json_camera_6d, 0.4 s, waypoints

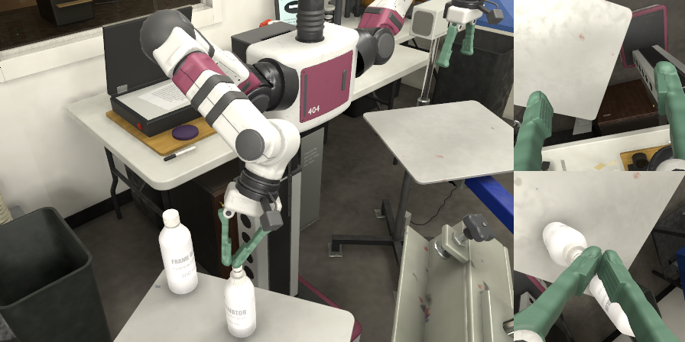R -41 144 744, -32 90 28, -94 -29 -16, 0. L 488 -284 1102, 3 82 57, -76 39 -52, 100. Camera 735, -3 -82 -57
{"right": {"position": [-0.041, 0.144, 0.744], "rotation": [0.068, 0.314, -0.947, -0.944, -0.287, -0.163], "gripper": 0.000}, "left": {"position": [0.488, -0.284, 1.102], "rotation": [0.654, 0.415, -0.633, -0.756, 0.394, -0.523], "gripper": 0.100}}

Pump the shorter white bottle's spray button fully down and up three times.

{"right": {"position": [-0.041, 0.158, 0.749], "rotation": [0.068, 0.316, -0.946, -0.945, -0.283, -0.162], "gripper": 0.000}, "left": {"position": [0.488, -0.286, 1.107], "rotation": [0.654, 0.415, -0.632, -0.756, 0.395, -0.523], "gripper": 0.100}}
